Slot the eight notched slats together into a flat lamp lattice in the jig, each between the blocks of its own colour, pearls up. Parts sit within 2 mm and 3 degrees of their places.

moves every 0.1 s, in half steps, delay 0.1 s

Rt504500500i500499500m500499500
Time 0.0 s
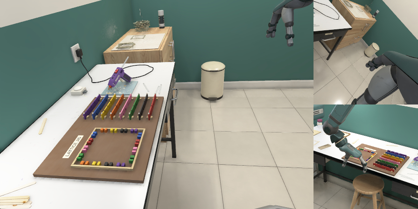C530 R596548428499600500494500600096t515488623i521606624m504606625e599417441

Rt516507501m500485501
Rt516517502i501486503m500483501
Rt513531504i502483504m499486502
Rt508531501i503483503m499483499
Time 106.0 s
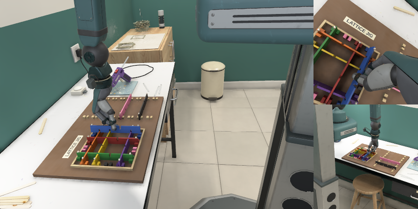C530 R460600399556580477426560530000t538547620i521549622m506540564e473455401

hold
hold
hold
R501502502
hold
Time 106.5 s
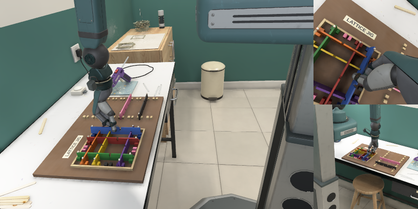C530 R460601399556580477426560530000t538547620i521549622m506540564e473456401

R501504502
R500504500t498500500
R498504501
Ri500501500
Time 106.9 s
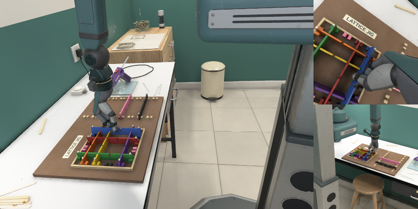C530 R460602400556580477426560530000t538547620i521549622m506540564e473457401

R501502502
hold
hold
hold
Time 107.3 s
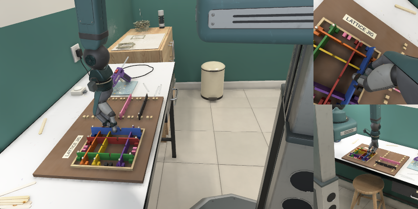C530 R460602400556580478426560530000t538546620i521548621m506540564e473457401

Rt504500499
Rt509500498
Rt509500498
Rt508500498i500502501
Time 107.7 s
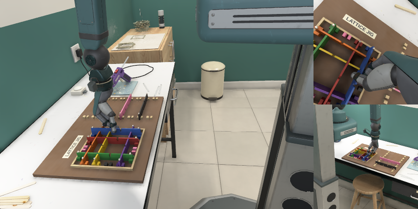C530 R460602400556580478426560530000t543546619i521548621m506540564e473457401

Rt502500500i500501501
Rt498500501
Rt497500501i500501500
hold
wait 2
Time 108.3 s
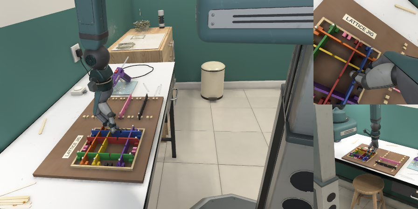C530 R460603400556580478426560530000t545546619i521547620m506540564e473457401

R500490500i500501501
R501476502499502498500
R504464507500508500500
R510460518500520500500
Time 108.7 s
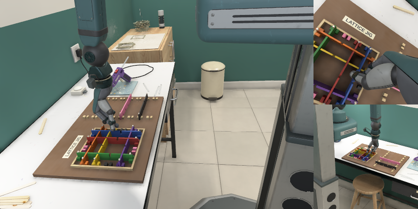C530 R460599400556579477427561531000t545546619i521548621m506540564e473455401

R523472538500542500500
R536488556500562500500
R542496567500572500500
R543500568500576500500
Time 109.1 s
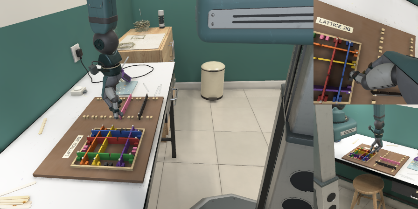C530 R465594409544580459442560555000t545546619i521548621m506540564e478449409

R545500567500578500500
R546500566500578500500
R546500566500576500500
R545500564500576500500
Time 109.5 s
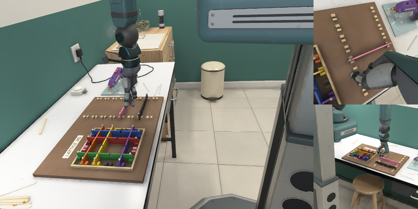C530 R474594423513580441483560578000t545546619i521548621m506540564e485448423

R543502558500570500500
R538506549500560500500
R526514535500544500500
R515522521500526500500
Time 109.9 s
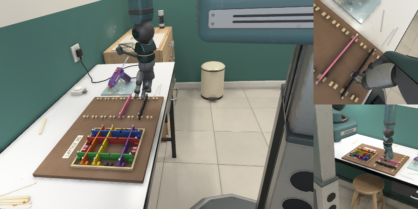C530 R482595435483580442522560577000t545546619i521548621m506540564e494448434

R506522511500512500500
R501516502
R500508500
hold
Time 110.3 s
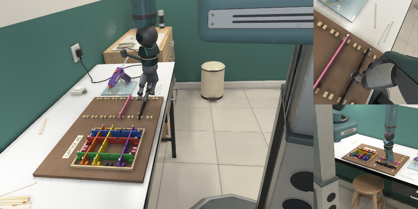C530 R483599437478580444529560574000t545546619i521548621m506540564e495452438

R500500500
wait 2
R500506500
R500512500
R500518500
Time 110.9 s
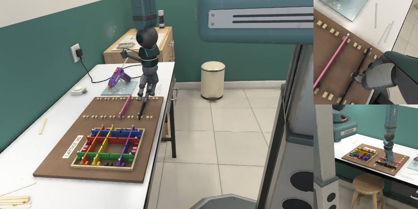C530 R483600437479580444529560574000t545546619i521548621m506540564e495453438

R500522500
R498518501
R496512501
R497506500
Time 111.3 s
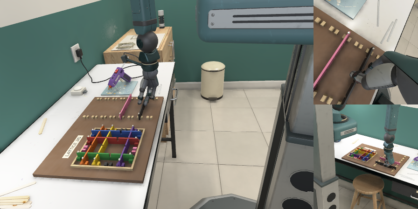C530 R482604437479580444529560574000t545546619i521548621m506540564e494456439

R497502500
hold
hold
R498500501t497500501
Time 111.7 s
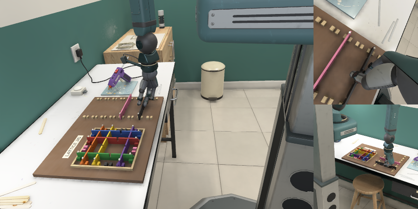C530 R482605437479580444529560574000t545546619i521548621m506540564e494457439

hold
R500500500
Rt498500500
Rt498500500
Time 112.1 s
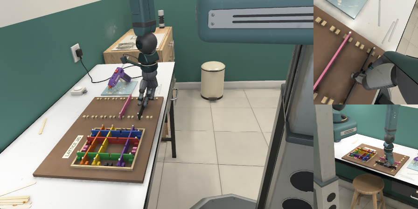C530 R482605437479580444529560574000t542546620i521548621m506540564e494457439

Rt497500500
hold
Rt497500500
hold
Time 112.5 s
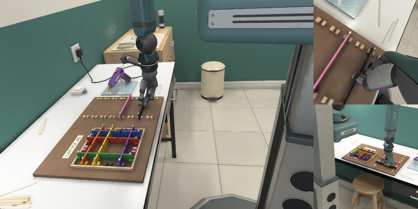C530 R482605437478580444529560574000t540546620i521548621m506540564e494457439

Rt497500501
Rt497500501
hold
hold
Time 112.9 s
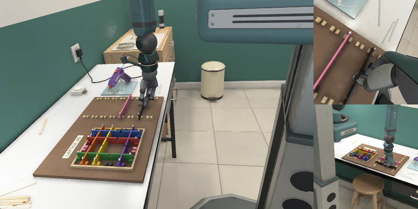C530 R482605437478580444529560574000t538546620i521548621m506540564e494457439

R500494500
R500484500
R500468500
R500456497500496500500
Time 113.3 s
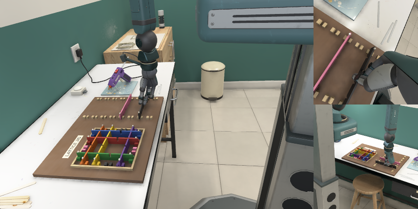C530 R482602437478580444529560575000t537546620i521549621m506540564e494456438

R494454489500482500500
R488458479501466502500
R481474467501446502500
R474490459501432502500
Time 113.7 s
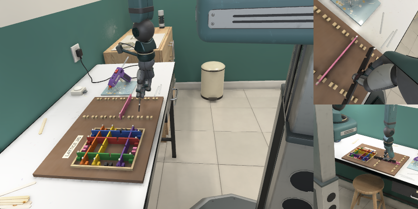C530 R481593435486580442518560578000t537546620i521549621m506540564e494447435

R473498455503426500500
R472500453504424502500
R473500452504424502500
R475500451503424500500
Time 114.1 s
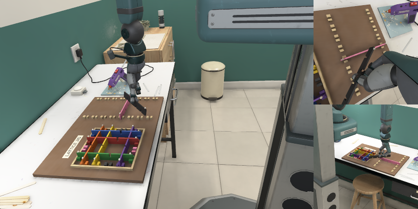C530 R476592424521582446468558575000t537546620i521549621m506540564e488445426

R475500451503424500500
R474500449504424502500
R475498448504422502500
R477498447504422502500
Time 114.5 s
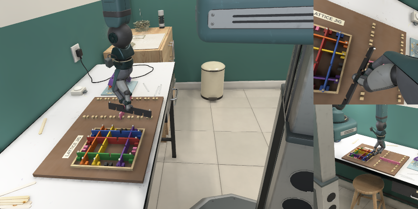C530 R472592415544583465435556551000t537546620i521549621m506540564e482446416

R478500448504422502500
R480500447504422502500
R480500447504422502500
R480500447504422502500
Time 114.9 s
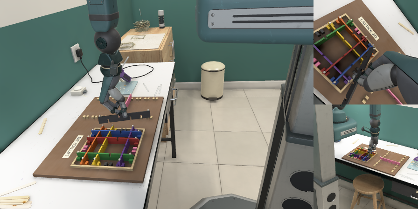C530 R467592404554584502416554500000t537546620i521549621m506540564e477445404

R482500447505422503500
R485500447505424503500
R485500447507424502500
R484500449507424502500
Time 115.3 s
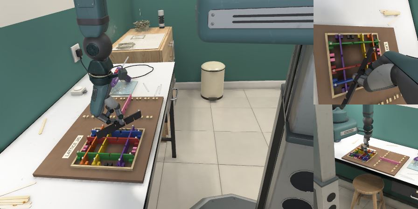C530 R462592394541584535429554455000t537546620i521549621m506540564e475445391

R488502453507430502500
R490504459504440502500
R493508469504456502500
R495514481501472502500
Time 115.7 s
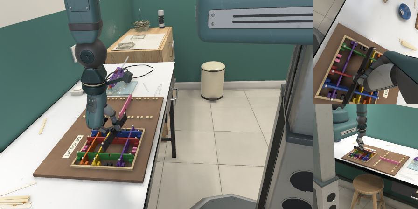C530 R459593386519583553455555430000t537546620i521549621m506540564e474446380

R497514490500484500500
R499512496500494500500
hold
hold
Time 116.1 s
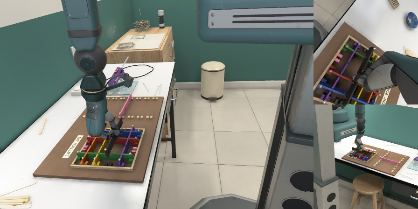C530 R458596383511582556465556425000t537546620i521549621m506540564e473449377

hold
R500504500500502503500
R498506501498504504500
R498510501498504504500
R498514501498504504500
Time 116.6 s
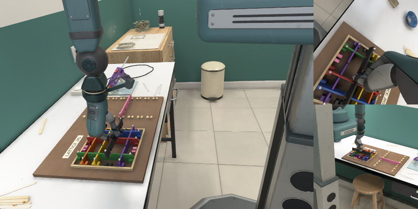C530 R458596383511582556463555425000t537546620i521549621m506540564e472450377

R500514500
R501514502
R501512502
R500508500
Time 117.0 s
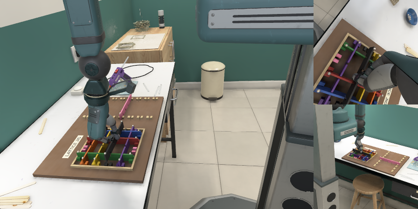C530 R458600383510583555461554426000t537546620i521549621m506540564e471452378

R500504500
hold
hold
R500502500
R500504500500502500500
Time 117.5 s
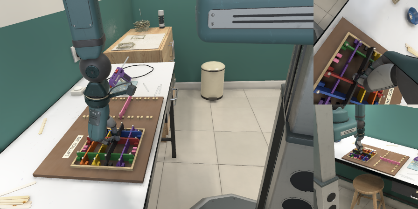C530 R457601383510583555461554426000t537546620i521549621m506540564e471454378

R500508500
R500510500
R500508500
R500506500t498500500
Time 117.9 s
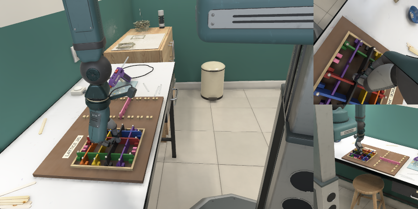C530 R458603383511583555460554426000t537546620i521549621m506540564e471455378

R500506500
R500506500
hold
hold
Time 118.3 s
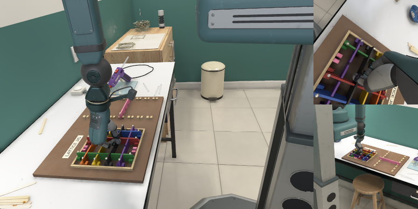C530 R457604383511583555460554426000t537546620i521549621m506540564e470457378

hold
Rt510500498
hold
hold
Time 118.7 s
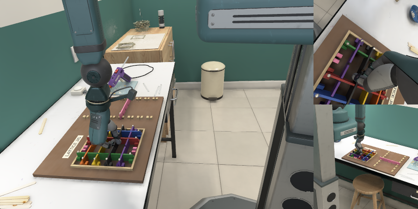C530 R457604383511583555460554426000t541546620i521548621m506540564e470457378

Rt505500499
Rt500499500
hold
Rt498500500
hold
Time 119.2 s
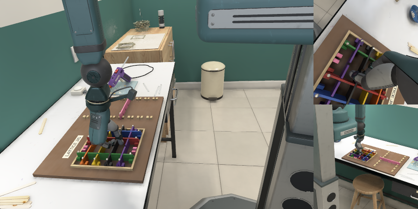C530 R457604383511583555460554426000t546545618i521548621m506540564e470457378

Rt499500500
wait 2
R498490501
R497476503
R498462504
R497456513
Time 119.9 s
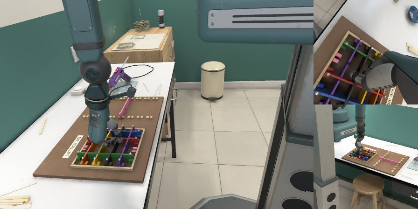C530 R457601384511583555460554426000t545545618i521548621m506540564e471454378

R499466540502500496500
R497482569503500495500
R497494585502500493500
R498498589502500493500
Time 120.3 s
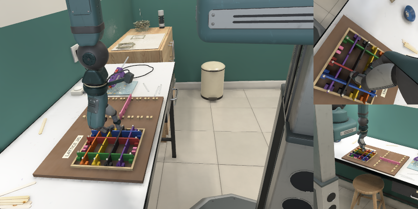C530 R457594392512582556461556427000t545545618i521548621m506540564e473448384

R500498591502500493500
R501500590502500493500
R500500591499500493500
R500500591499498493500
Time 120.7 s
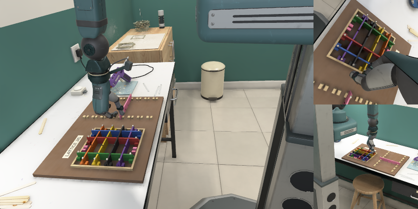C530 R457594411516580557464559428000t545545618i521548621m506540564e475449399

R500500591499496493500
R500500588499498493500
R499502581498498494500
R500506572499496496500
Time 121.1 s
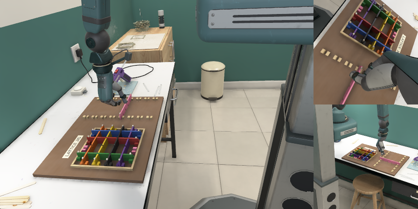C530 R457594431520580557469560427000t545545618i521548621m506540564e478451413

R501514551
R500522528499498498500
R499520511
R498514504
